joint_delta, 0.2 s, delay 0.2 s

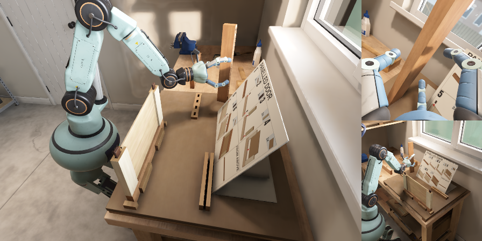R joints -17 12 126 -8 -58 91, 567 212 222, 92 40 0, 40 -92 0, 99, tips 0 -57 146, 50 29 147, -49 29 147. Torso joints 199. Base. Camera 552 -620 628, -18 74 -65, 98 19 -5

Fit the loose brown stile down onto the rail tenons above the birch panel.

R322533462983414236474t500513501i488493500m512493500 B500500500
